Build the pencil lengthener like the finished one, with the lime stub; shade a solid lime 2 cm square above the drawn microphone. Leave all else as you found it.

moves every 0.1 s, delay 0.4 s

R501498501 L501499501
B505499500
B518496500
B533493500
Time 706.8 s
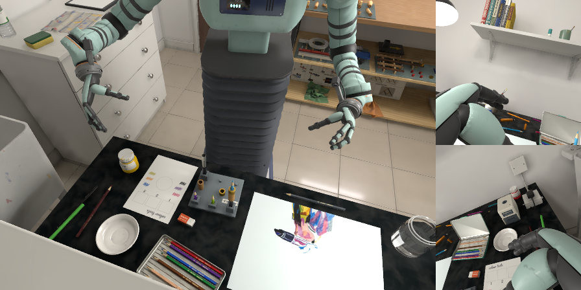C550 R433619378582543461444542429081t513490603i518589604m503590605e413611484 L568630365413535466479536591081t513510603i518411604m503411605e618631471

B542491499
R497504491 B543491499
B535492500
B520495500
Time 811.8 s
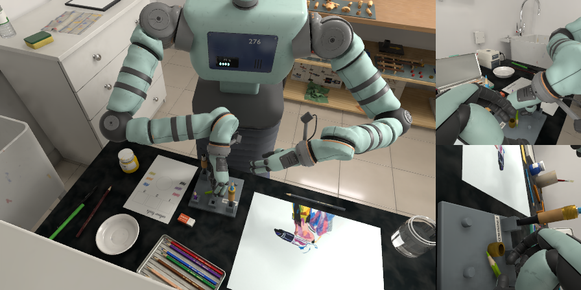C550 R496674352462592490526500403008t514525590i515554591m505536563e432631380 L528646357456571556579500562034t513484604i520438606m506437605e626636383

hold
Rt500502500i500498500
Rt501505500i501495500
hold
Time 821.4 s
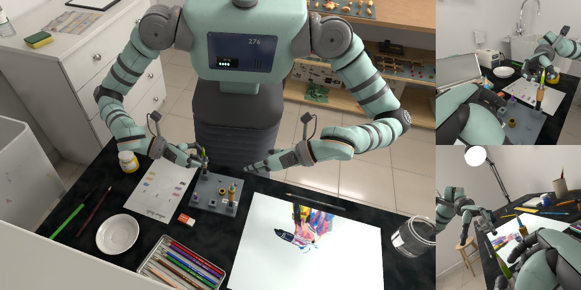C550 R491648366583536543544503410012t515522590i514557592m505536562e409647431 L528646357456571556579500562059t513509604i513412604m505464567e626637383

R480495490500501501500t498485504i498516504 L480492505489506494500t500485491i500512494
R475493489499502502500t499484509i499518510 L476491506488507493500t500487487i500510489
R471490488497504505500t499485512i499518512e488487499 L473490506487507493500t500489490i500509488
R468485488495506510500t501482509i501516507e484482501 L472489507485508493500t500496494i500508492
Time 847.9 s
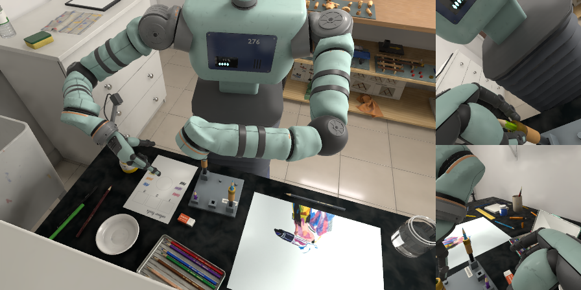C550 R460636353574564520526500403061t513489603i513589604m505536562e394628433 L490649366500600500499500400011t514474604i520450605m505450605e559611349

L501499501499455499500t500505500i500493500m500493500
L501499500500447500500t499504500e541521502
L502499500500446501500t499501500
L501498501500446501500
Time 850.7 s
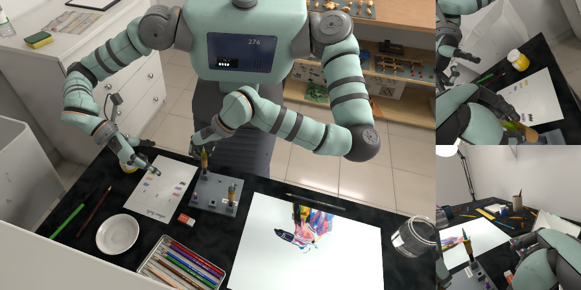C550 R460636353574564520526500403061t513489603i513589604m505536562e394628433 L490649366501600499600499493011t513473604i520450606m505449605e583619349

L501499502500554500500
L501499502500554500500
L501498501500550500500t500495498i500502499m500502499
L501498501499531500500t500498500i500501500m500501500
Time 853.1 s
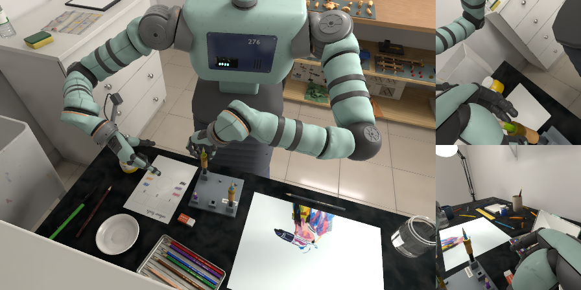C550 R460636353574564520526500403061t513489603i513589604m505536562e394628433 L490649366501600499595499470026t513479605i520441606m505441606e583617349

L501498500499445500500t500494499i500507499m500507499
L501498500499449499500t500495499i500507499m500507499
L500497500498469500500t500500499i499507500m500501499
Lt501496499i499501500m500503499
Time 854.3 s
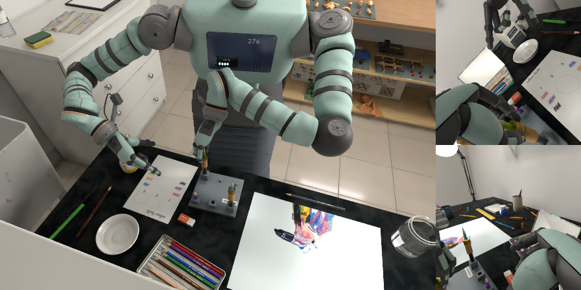C550 R460636353574564520526500403061t513489603i513589604m505536562e394628433 L490649366500600500549500587011t513473605i520451606m506448606e566614349

L501498500500555501500
L501498500500554501500e494496497
L500498501501554501500
L500498501501554500500
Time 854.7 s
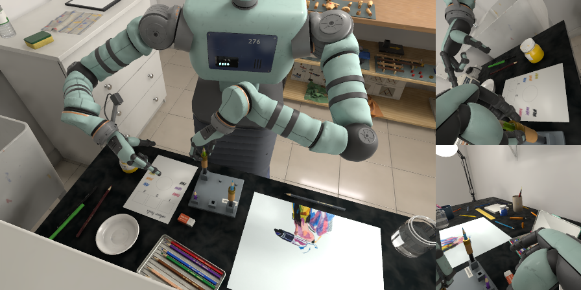C550 R460636353574564520526500403061t513489603i513589604m505536562e394628433 L490649366501600500597499525011t513473604i520451605m506448606e582618349

L501498501500554500500e464492498
L501498502500554500500
L501498502500555500500
L500498501500551500500t499494499i500502499m499503499
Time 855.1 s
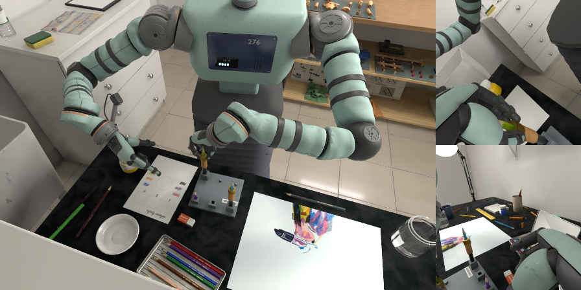C550 R460636353574564520526500403061t513489603i513589604m505536562e394628433 L490650366500600499585499447011t513473604i520451605m506448606e580616348

L500498501500533500500t500498500i500501500m500501500
L501498501500514499500t500501500i500499500m500499500
L502498501500502499500t500501500i500499500
L502498501500494500500t500502500i500498500m500498500
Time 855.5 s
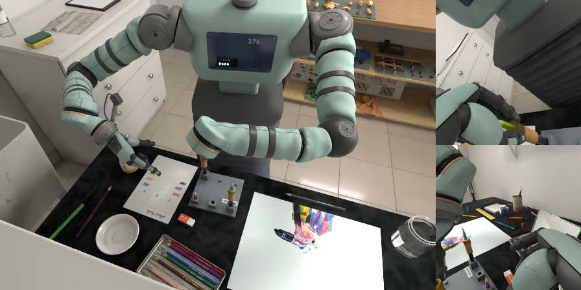C550 R460636353574564520526500403061t513489603i513589604m505536562e394628433 L491650366500600499519500402011t513473604i520451605m506448606e564611348

L501499501500476500500t500502500i500497500m500497500
L501499501499457500500t500506500i500493500m500494500
L501499500499448500500t499505500i500493500e542519500
L501498500500446501500t499503500i500495500m500497500
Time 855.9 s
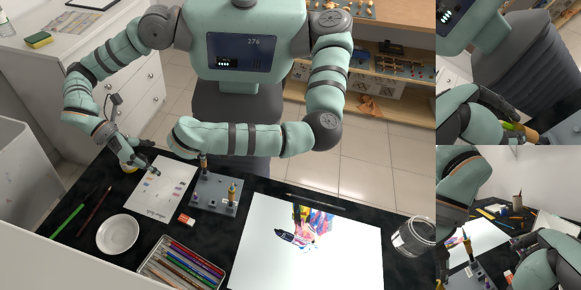C550 R460636353574564520526500403061t513489603i513589604m505536562e394628433 L490649366500600500489500401013t514474605i520450606m506447606e557608349

L501498501500446501500
L501498501500446501500e532505503
L501499501500446501500m500501499
L501499501500446501500e513503502
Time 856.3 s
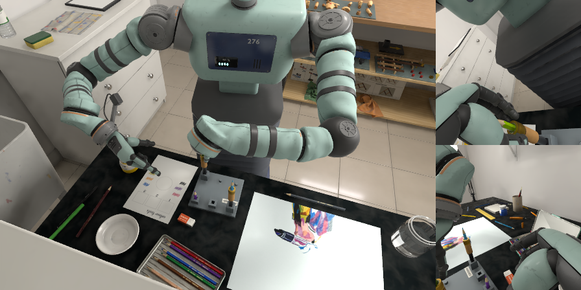C550 R460636353574564520526500403061t513489603i513589604m505536562e394628433 L490650366501600499552499415025t513479605i520443606m506441606e574615348

L500498501500446501500
L500499500500446501500t500496500i500504500m500503500
L500498500500446500500t500494500i500506500m500505500e476502500
L501498500500446500500t500494500i500506500
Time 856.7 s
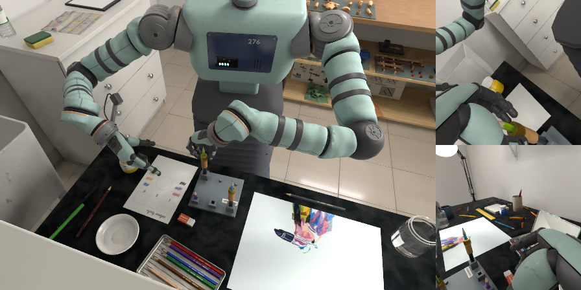C550 R460636353574564520526500403061t513489603i513589604m505536562e394628433 L490649366501600499595499470026t513480605i520442606m506441606e583615348

L501499500500446500500t500494500i500506500m500505500
L501499500499450500500t500495500i500506500m500505500
L501498500498468499500t500499500i500506500m499500500
Lt501495498i500502499m500502499
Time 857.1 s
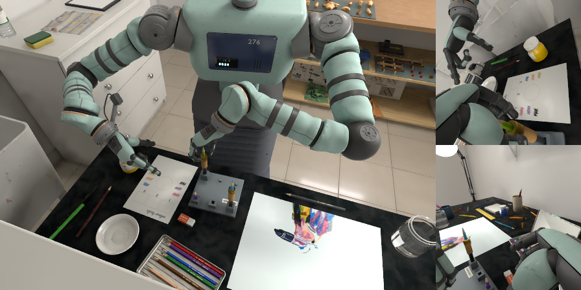C550 R460636353574564520526500403061t513489603i513589604m505536562e394628433 L490649366500600501587499549020t513477605i520445606m506444605e579616348

L501498500t501491497i499502499m500504498
L502498500500503500500
L501499501500522500500t501494498i499501499m500503498
L501499502500543500500
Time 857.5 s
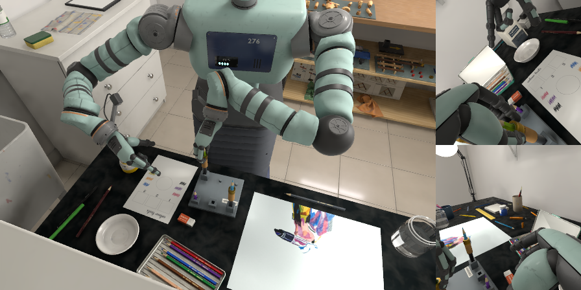C550 R460636353574564520526500403061t513489603i513589604m505536562e394628433 L490649366499600500538500593012t512474605i520451606m506447606e563610348

L502499501500553500500i500502499m499504499
L501498500500555500500t499494498
L500498500500555501500t499493498i499504499m500504499
L500498501500554501500
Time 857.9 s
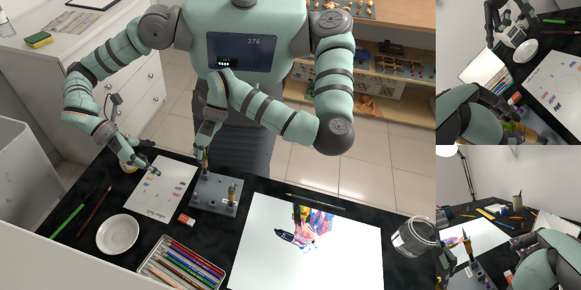C550 R460636353574564520526500403061t513489603i513589604m505536562e394628433 L490649366500600500549500587011t513472604i520450606m506447605e566613348

L501499501500554501500i499503499m500504498e507496499
L501498500500554501500
L500498500501554501500e482498497
L500498501501554500500
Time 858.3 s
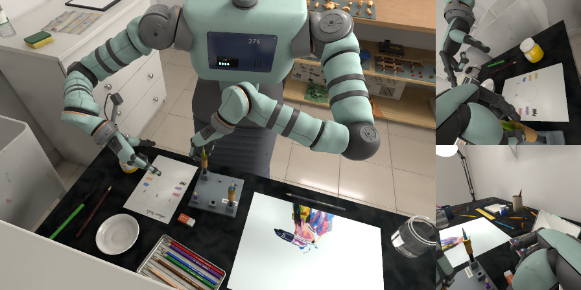C550 R460636353574564520526500403061t513489603i513589604m505536562e394628433 L490650366501600500597499525011t514472604i520450605m505447605e582617349

L500498502501554500500
L500498502500555500500
L501498502500555500500
L501498501500551500500t498495499i500502500m500503499
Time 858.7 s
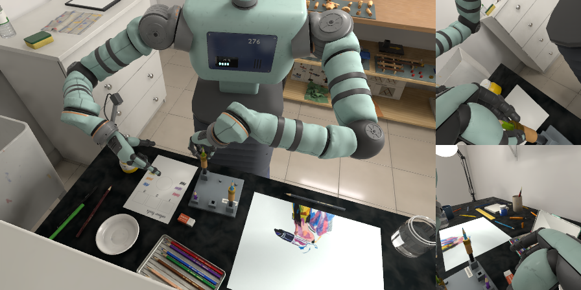C550 R460636353574564520526500403061t513489603i513589604m505536562e394628433 L490650366500600499585499447011t514472604i520451605m505448605e580615348

L501498501500533500500t499498500i500501500m500501500
L501498501500514500500t500501500i500499500m500499500
L501498501500503500500t500501500m500499500
L501498501499498499500t500502500i500498500m500498500
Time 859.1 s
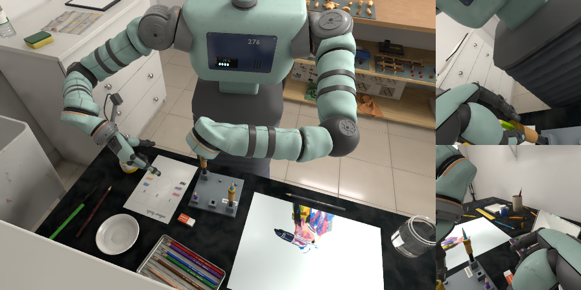C550 R460636353574564520526500403061t513489603i513589604m505536562e394628433 L490650366500600500519500402011t514472604i520451605m505448605e564610347

Lt500502500i500497500m500497500
L501498501500499500500t500505500i500493500m500495500
Lt499504500m500497500
Lm500498500
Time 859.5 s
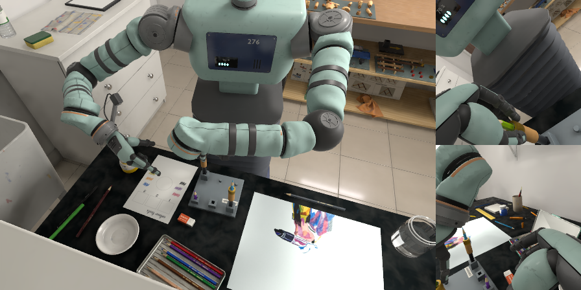C550 R460636353574564520526500403061t513489603i513589604m505536562e394628433 L490650366499600500489500401013t514474605i520449605m505447605e557607348

hold
hold
L501499501
Lt500501500
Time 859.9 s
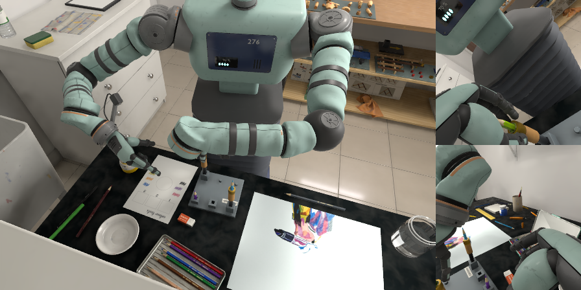C550 R460636353574564520526500403061t513489603i513589604m505536562e394628433 L490649366500600500491500400022t514478605i520444605m505442605e557607348

L501499501500488500500
L501498501500466500500
L502498501500451500500e540518499
L502498500500447500500
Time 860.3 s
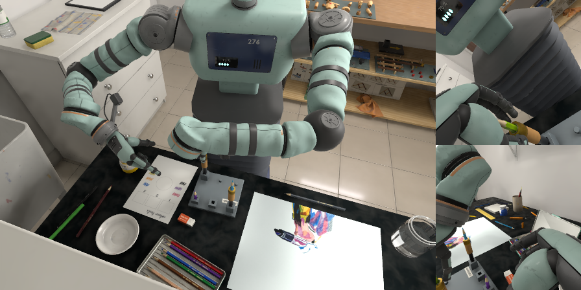C550 R460636353574564520526500403061t513489603i513589604m505536562e394628433 L490649366500600500491500400024t513479605i520442605m505442605e557607348

L501498500500446501500
L500499501500446501500e535507503
L501499502500446501500
L501498501500447501500e519501502
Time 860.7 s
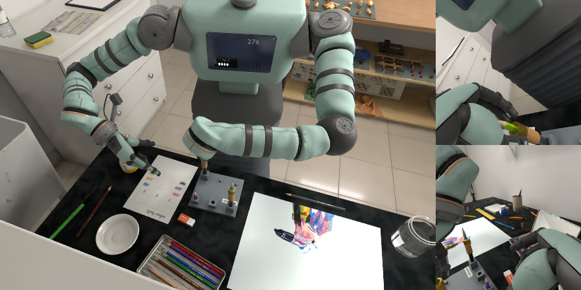C550 R460636353574564520526500403061t513489603i513589604m505536562e394628433 L490649366501600500534500406025t513479605i520442605m505442605e567611347

L501498501500447500500
L501499500500446500500e494504500
L500499500500445501500t500494500i500506500m500505500
L500498500500445501500
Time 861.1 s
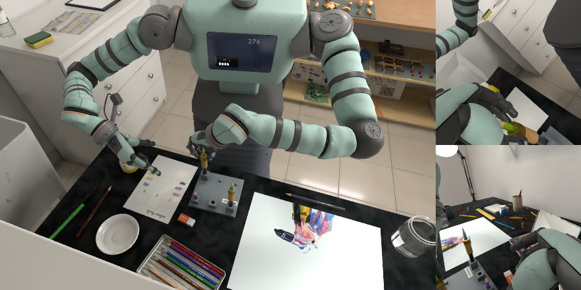C550 R460636353574564520526500403061t513489603i513589604m505536562e394628433 L490649366501600500592499461025t513479605i520442605m505442605e582613347

L501498500499446500500i500506500m500505500
L501499501499446499500t500495500i500506500m500505500
L500498500499458500500t500495500i500506500m500505500
L500497500498480500500t500500499i500506500m500501500
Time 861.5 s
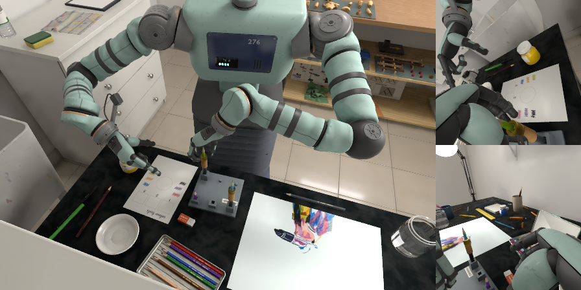C550 R460636353574564520526500403061t513489603i513589604m505536562e394628433 L490650366500600501592499540023t513479605i520443606m505443605e581615347

Lt500496499i499502499m500502499
Lt501491497i499503498m500504497
L502499501501512499500i499502499m500504498
L501499502501534499500t501493498i500502499
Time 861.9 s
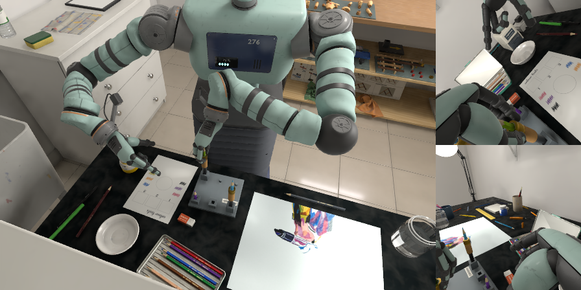C550 R460636353574564520526500403061t513489603i513589604m505536562e394628433 L490649366499600500541500591012t513474605i520450606m505448606e563608347

L501499501500549500500
L502499500500554501500i499503499
L501499501500555501500t500492498
L500498501500555501500m500505498
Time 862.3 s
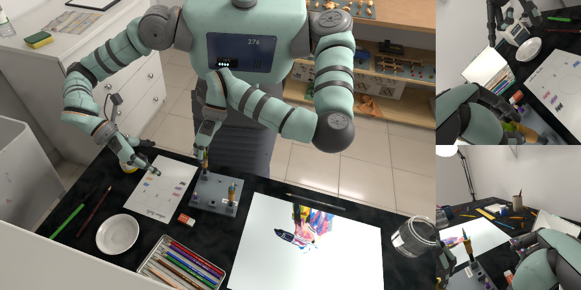C550 R460636353574564520526500403061t513489603i513589604m505536562e394628433 L490649366500600500543500590011t513473605i520451605m505448605e564608347

L500498501500554501500i499504499
L501498500500554501500e501497499
L501498500501554501500
L500498501501554500500
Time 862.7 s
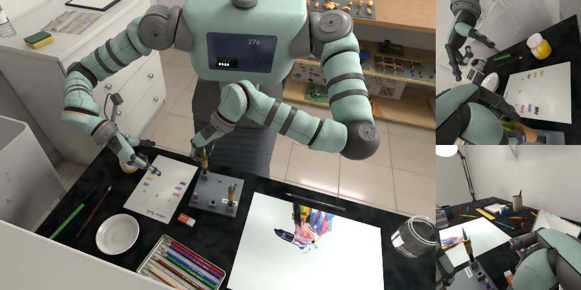C550 R460636353574564520526500403061t513489603i513589604m505536562e394628433 L490650366501600500594499535011t514473604i520451606m505448605e581615348

L500498501500554500500e467497499
L501498501501554500500
L501498502501554500500
L501498502500554500500
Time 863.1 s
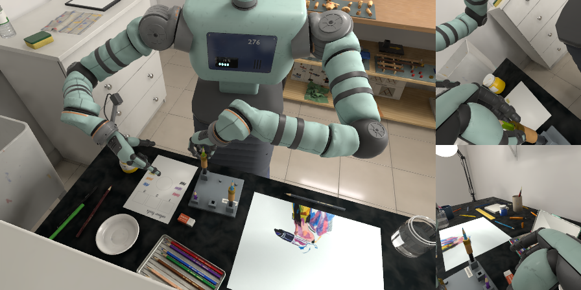C550 R460636353574564520526500403061t513489603i513589604m505536562e394628433 L491650366501600499589499455010t514473605i520451606m506448605e582613347

L501498501500543500500t499496499i500502499m500502499
L500498501500523500500t500501500i500501500m500501500
L501498501i500499500m500499500
L502498501499500500500t500501500i500498500m500498500
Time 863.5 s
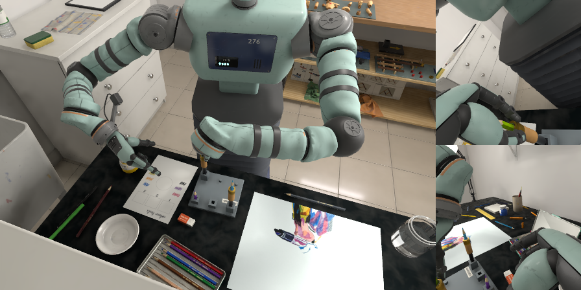C550 R460636353574564520526500403061t513489603i513589604m505536562e394628433 L490650366500600500529500404010t514473605i520451606m506448605e566610347

L502498501499486499500t500502500i500497500m500497500
L501499501500465499500t500503500i500497500m500497500
L501499501500451500500t499505500i500492500m500495500
L501499501500446501500
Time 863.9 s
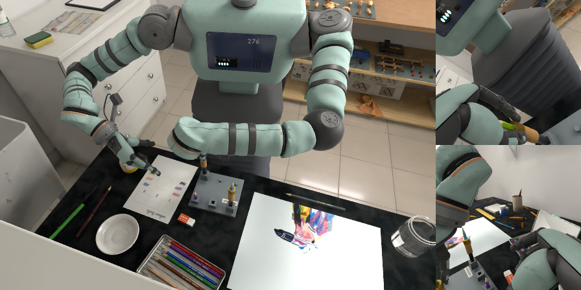C550 R460636353574564520526500403061t513489603i513589604m505536562e394628433 L490650366500600500489500401013t514475605i520451606m506448606e557607348

L501498501500446501500m500498500
L501498500500446501500i500498500e535506502
L501499501500446501500
L501499501500446501500e518501502
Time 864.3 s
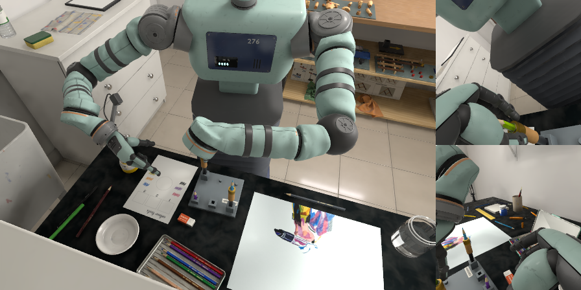C550 R460636353574564520526500403061t513489603i513589604m505536562e394628433 L490650366501600499533499406019t514477605i520447606m506444605e567610347

L501498501500446501500
L500498501500446501500
L500498500500446501500t499494500i500507500m500505500
L500499500500446500500
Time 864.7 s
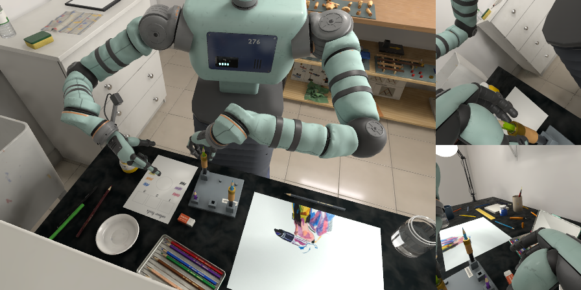C550 R460636353574564520526500403061t513489603i513589604m505536562e394628433 L490650366501600499592499460026t513480605i520441606m506442605e582612347

L500498500500446500500t500494500i500507500m500506500
L501498500499446500500t500494500i500507500m500506500
L501498500499458500500t500495500i500507500m500506500
L501498500498480499500t500498499i500503499m500502499e479490501
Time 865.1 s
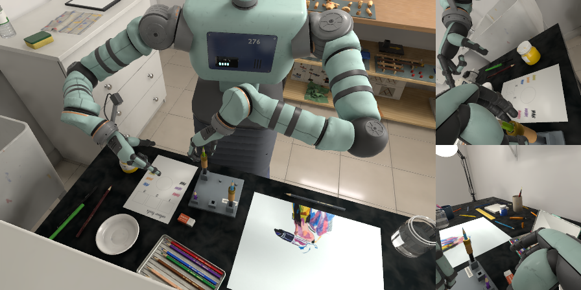C550 R460636353574564520526500403061t513489603i513589604m505536562e394628433 L490650366500600501587499549021t513478605i520444606m506444606e577611347

L501498501499495499500t501493498i499502499m499503498
Lt502491497i499502498m499504497
L502499501500512500500t502493498i499502499
L501499501500533500500m500504498
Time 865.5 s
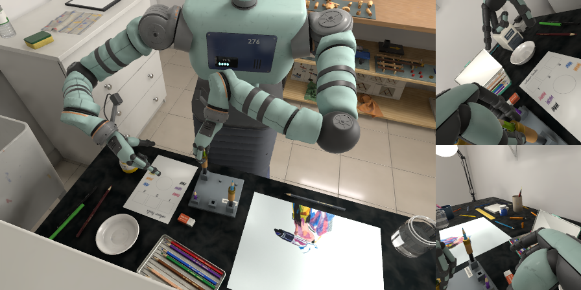C550 R460636353574564520526500403061t513489603i513589604m505536562e394628433 L490650366499600500541500591012t512474605i521451606m506448606e563606346

L501499501500548500500
L502499501500554500500t500493498
L501498501500555500500i499503499
L501498501500555501500t499492498i499504499m500504499
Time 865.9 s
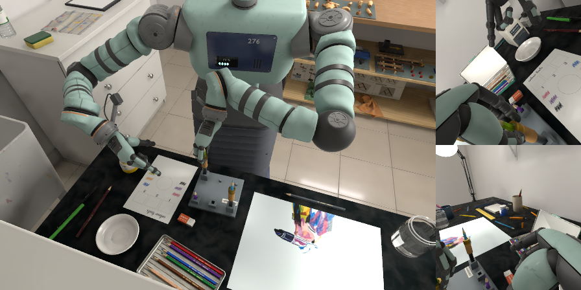C550 R460636353574564520526500403061t513489603i513589604m505536562e394628433 L490650366500600500543500590011t513473605i520451605m505448605e564607347

L500499500500555501500e515496500
L500498500501554501500
L501498501501554501500t499492498e488499498
L501498501501554501500
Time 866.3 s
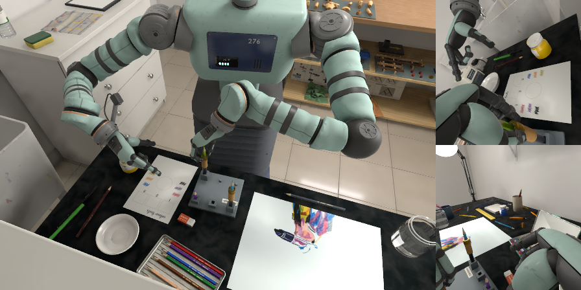C550 R460636353574564520526500403061t513489603i513589604m505536562e394628433 L490650366501600500594499535011t514473605i520451606m505448605e581613347

L500498501501554500500
L500498501500554500500
L500498502500555500500t497493498i500502499
L501498502500555500500
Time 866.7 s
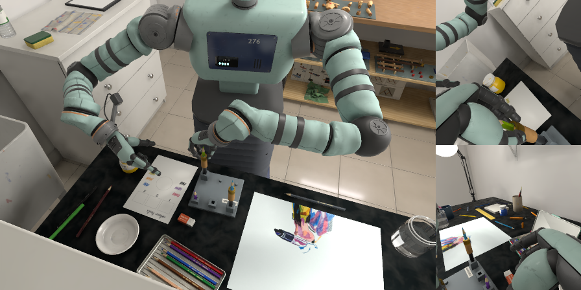C550 R460636353574564520526500403061t513489603i513589604m505536562e394628433 L491650366501600499589499455011t514473605i520451606m505449605e582611347

L500498501500543500500t497497499m500502499
L499498501500522499500t499501500i500499500m500499500
L499498502500507499500t498503500i500498500m500498500
L500498502500500500500t497503501i500497501m500497501
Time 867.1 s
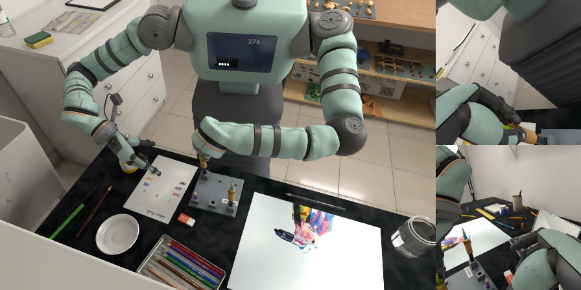C550 R460636353574564520526500403061t513489603i513589604m505536562e394628433 L491650366500600499529499404008t516472605i519454605m505449606e567609346

Lt497503500i500496501m500496500
Lt498503500i500496501m500496500
Lt497507499i500491500m500494500
Lt496507499m500496500
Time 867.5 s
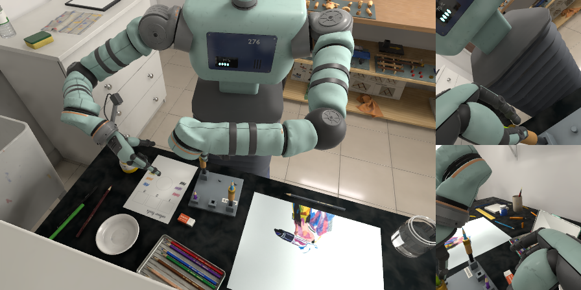C550 R460636353574564520526500403061t513489603i513589604m505536562e394628433 L491650366500600500489500401009t518472604i520453604m505449605e557605348

Lt496505500
Lt498500500
hold
L501499501500498500500
